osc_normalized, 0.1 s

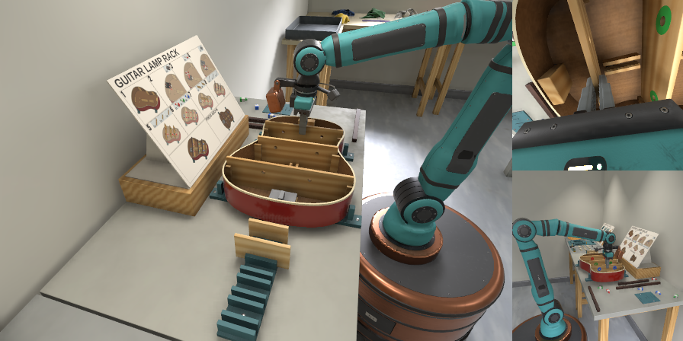R 487 -53 83, 0 0 -100, 31 95 0, 7. Camera 635 788 549, 0 -80 -60, -100 1 -2

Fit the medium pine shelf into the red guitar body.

[-0.001, 0.001, -0.002, 0.000, 0.000, 0.000, 0.63]
